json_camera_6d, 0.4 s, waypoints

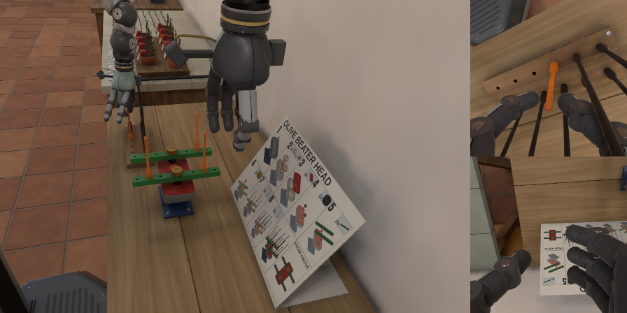R -1 -39 508, -8 80 59, -30 -59 75, 34, tips 0 -26 145, 23 25 147, 0 26 147, -23 25 147. L -372 -160 1192, -10 85 52, 21 -50 84, 17, tips 0 18 145, 23 -99 132, 0 -17 147, -23 -102 129. Base. Camera 746, 8 -80 -59
{"right": {"position": [-0.001, -0.039, 0.508], "rotation": [-0.951, 0.113, -0.288, -0.298, -0.589, 0.751], "gripper": 0.034, "thumb": [0.000, -0.026, 0.145], "index": [0.023, 0.025, 0.147], "middle": [0.000, 0.026, 0.147], "ring": [-0.023, 0.025, 0.147]}, "left": {"position": [-0.372, -0.160, 1.192], "rotation": [-0.973, -0.194, 0.127, 0.209, -0.496, 0.843], "gripper": 0.017, "thumb": [0.000, 0.018, 0.145], "index": [0.023, -0.099, 0.132], "middle": [0.000, -0.017, 0.147], "ring": [-0.023, -0.102, 0.129]}, "base": [0.000, 0.000, 0.000]}

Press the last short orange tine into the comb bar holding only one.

{"right": {"position": [-0.001, -0.038, 0.507], "rotation": [-0.951, 0.114, -0.288, -0.298, -0.590, 0.751], "gripper": 0.034, "thumb": [0.000, -0.026, 0.145], "index": [0.023, 0.026, 0.147], "middle": [0.000, 0.026, 0.147], "ring": [-0.023, 0.024, 0.147]}, "left": {"position": [-0.372, -0.159, 1.193], "rotation": [-0.972, -0.197, 0.128, 0.211, -0.495, 0.843], "gripper": 0.007, "thumb": [0.000, 0.013, 0.145], "index": [0.023, -0.102, 0.129], "middle": [0.000, -0.012, 0.147], "ring": [-0.023, -0.102, 0.129]}, "base": [0.000, 0.000, 0.000]}
